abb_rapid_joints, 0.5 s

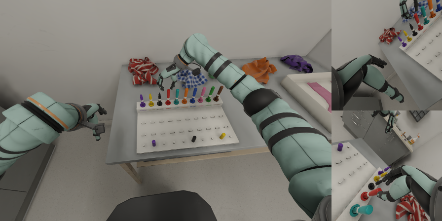R joints 74 35 -40 68 121 -96 -20, 586 -80 150, 0 0 -100, 4 100 0, 28, tips 13 19 104, 20 60 106, 5 60 106. L joints 49 49 -27 144 108 -153 133, 399 170 177, 0 0 -100, -100 0 0, 81, tips 13 10 103, 18 -89 104, 3 -90 105. Torso joints 223. Base. Camera 152 -11 539, 61 -9 -79, -13 -99 2
T_ROB_R: MoveAbsJ [73.5,35.1,-40.2,67.8,120.8,-96.3,-20.0], vmax, fine, tool0;
T_ROB_R: g_MoveTo 27.6;
T_ROB_R: Set_thumb [12.7,19.4,104.5];
T_ROB_R: Set_index [20.3,59.6,105.7];
T_ROB_R: Set_middle [5.1,59.6,105.7];
T_ROB_L: MoveAbsJ [48.5,49.0,-27.0,144.1,108.1,-152.9,133.0], vmax, fine, tool0;
T_ROB_L: g_MoveTo 80.6;
T_ROB_L: Set_thumb [12.7,10.3,103.3];
T_ROB_L: Set_index [17.8,-89.1,104.2];
T_ROB_L: Set_middle [3.4,-89.6,105.2];
Set_torso [223.0];
Set_base [0.0,0.0,0.0];

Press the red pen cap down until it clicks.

T_ROB_R: MoveAbsJ [73.8,32.5,-40.8,65.6,118.3,-94.5,-21.0], vmax, fine, tool0;
T_ROB_R: g_MoveTo 28.6;
T_ROB_R: Set_thumb [12.8,18.2,104.5];
T_ROB_R: Set_index [20.3,60.1,105.7];
T_ROB_R: Set_middle [5.1,60.0,105.7];
T_ROB_L: MoveAbsJ [48.5,48.8,-26.8,143.9,108.0,-152.9,132.8], vmax, fine, tool0;
Set_base [0.1,0.0,0.0];
